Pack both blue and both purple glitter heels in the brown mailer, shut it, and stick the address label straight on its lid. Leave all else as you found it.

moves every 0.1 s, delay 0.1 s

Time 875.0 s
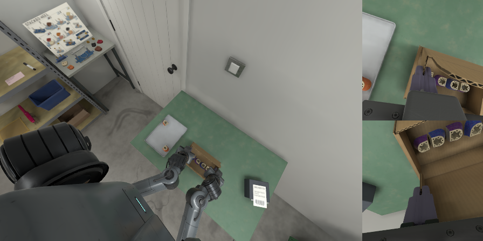C567 R550707256536585539433494574002e490645161 L513707287534582547585495448002e422642224

R493513491513498488500 L492514490513502490500
R494514491512496487500 L492514491513504492500
R495514492511495486500 L492515492514506493500
R495514492510494486500 L492515493514507494500
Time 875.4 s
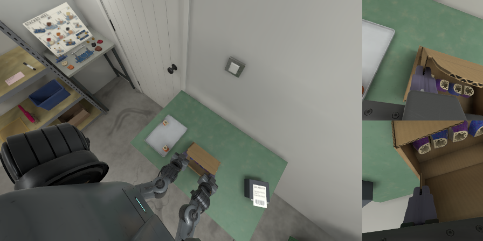C567 R547713252548569555430493571002e487642148 L509713284546564561583493444002e411639224

R496513493509495487500 L493514494513506495500e496499503
R498511495507496489500 L495512496510504496500e501500500
R499507497504497493500 L498508497506503498500
R500503500502499497500 L499504499502502500500
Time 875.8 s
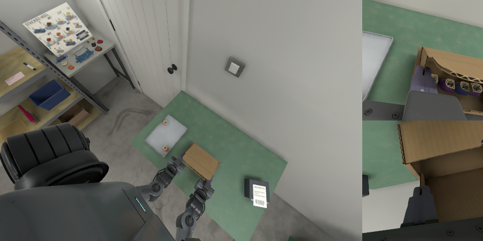C567 R546719249555552565424498565002e491641142 L507718282555547568578498438002e408639225

R500500501 L500501499500501500500
hold
hold
L501501499499501501522
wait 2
L501501499499500500500
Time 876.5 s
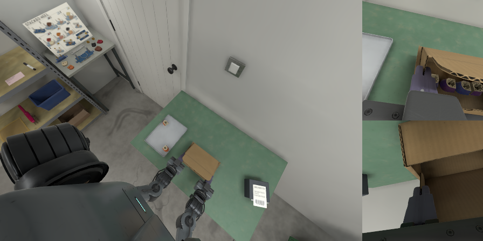C567 R545719249555551566424498565002e491642142 L506718282556546569578499437002e409639226

hold
hold
hold
hold
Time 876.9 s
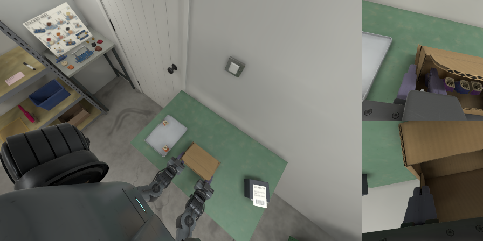C567 R545719250555551566424498565002e491642142 L507718281556547568578498437024e409639226

L496497496
L489491488
L484485479501502501482
L481479472502505504500
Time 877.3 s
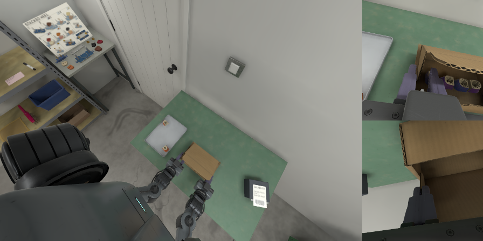C567 R545719250555551566424499565002e491642142 L505717279556547568578498437024e406638224

L485476471502508507500
L493477475503511509500
L499478480504513510500
L500479482504514511500
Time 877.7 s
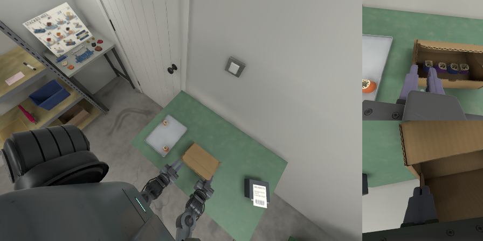C567 R545719250555551566424498565002e491642142 L499707267559550563570507429012e395630222

L501480482504514511500
L502482482504514511500
L505486486504514511500
L508491491504514511500
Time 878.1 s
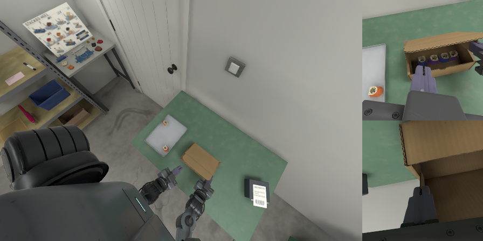C567 R545719249555551566424498565002e491642142 L499698259562557553550522417002e388626224

L511494495504514511500
L513496496504514511500
L513497497504514511500
L513498497503514511500
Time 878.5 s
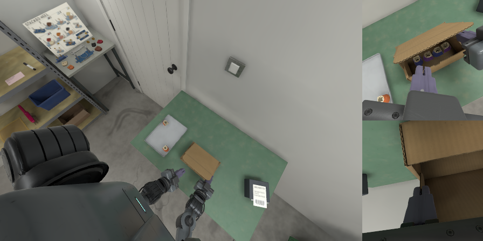C567 R545719249555551566424499565002e491642142 L503695256562565543527535410002e388628226

L513498497503514511500
L513498497504515512500
L513497497504515512500
L512497497504514511500
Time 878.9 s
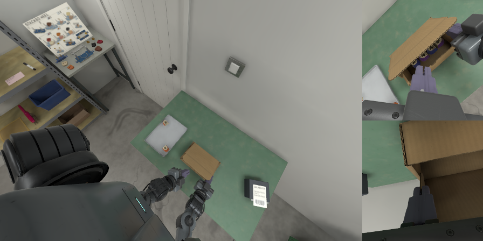C567 R545719249555551566424499565002e491642142 L509694255559574534500542409002e393632228

L512497497504514511500
L512498498504514511500
L513497498503514511500
L512497497503514512500
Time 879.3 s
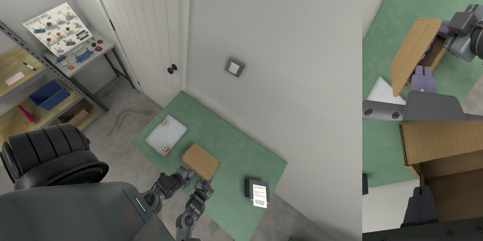C567 R546719249555551566424499565002e491642142 L514693254552581527473545415002e402637228

L512498498504514512500
L511498498504513511500
L510502499503511509500
L510509501502506505500
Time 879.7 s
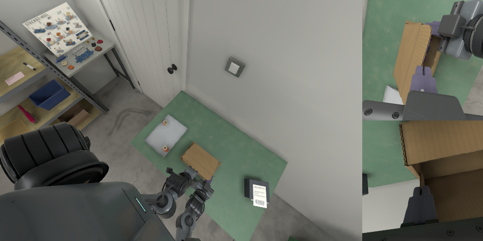C567 R545719249555551566424499565002e491642142 L520692253542588521449543425002e416642227

L506514502502503501500
L501514499503501499500
L497513496504500497500
L496513495505500495500
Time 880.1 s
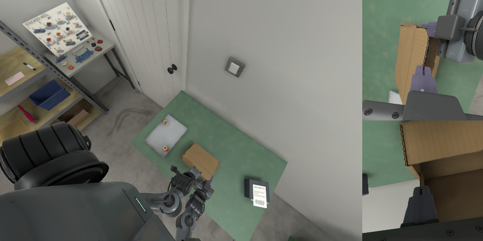C567 R546719249555551566424499565002e491642142 L522696253540589522443543430002e419643228

L496514495506500495500
L497514496506500495500
L498511497504500496500
L499505499
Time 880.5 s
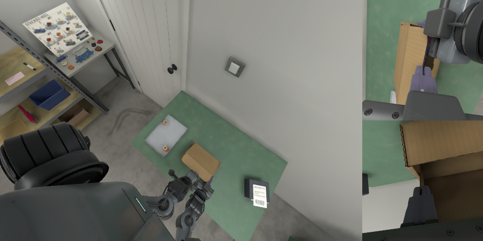C567 R546719249556551566424499565002e491642142 L521702251546583530446553435002e413642230

L500499500
L501495501498500501500
R499499500500500500522 L502495501497500502500
L501497500
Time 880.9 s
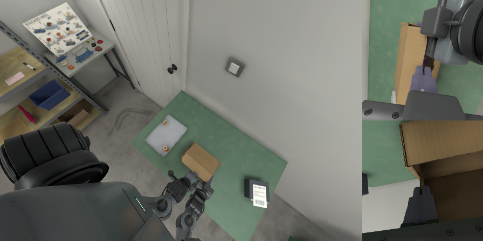C567 R546719250555551566424498565002e491642142 L521702251547583530447554435002e412642230

L501499500
hold
hold
hold
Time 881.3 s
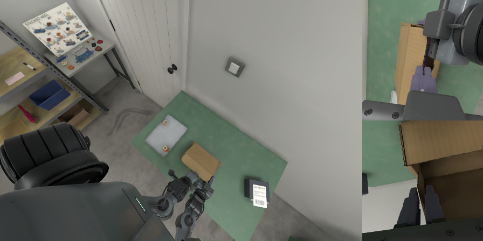C567 R545718250556551566424499565022e491642142 L521701251546584529446553434002e413642229

hold
hold
R494495491
R491489481499498500476
R503489471497494499500
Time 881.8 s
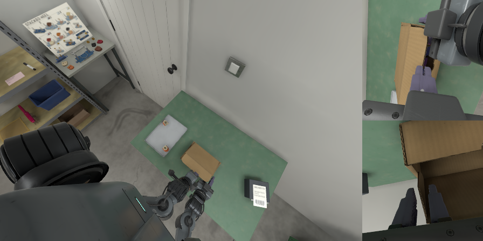C567 R545718248556551566424499565024e490641141 L521701251546584529446553434002e413642229

R519491468495490497500
R523493481493487496500
R518496499491486496500
R513497515491485496500
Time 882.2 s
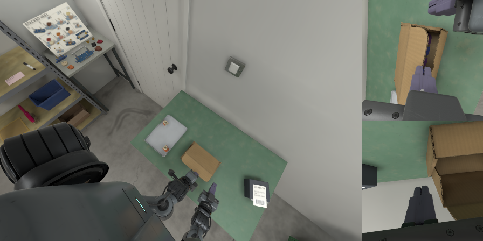C567 R549714237548554569416506554000e498637127 L521701251546584529446553434002e413642229

R510497521491485497500
R510497522492485497500
R509498522492485497500
R509498522491485496500
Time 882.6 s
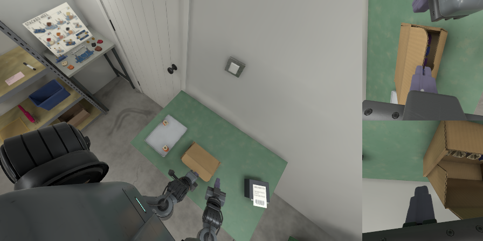C567 R554712245535561571407516532000e511640127 L521701251546584529446553434002e413642229

R510497522491485496500
R510498521491485497500
R509498521491485497500
R509497521491485496500
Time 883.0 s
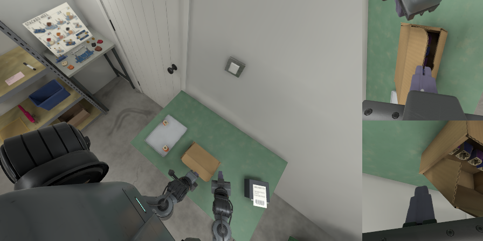C567 R559711254523569569403525507000e525643134 L521701251546584529446553434002e413642229

R510497521492485496500
R510498521492485497500
R508498521491485497500
R504502522491485497500
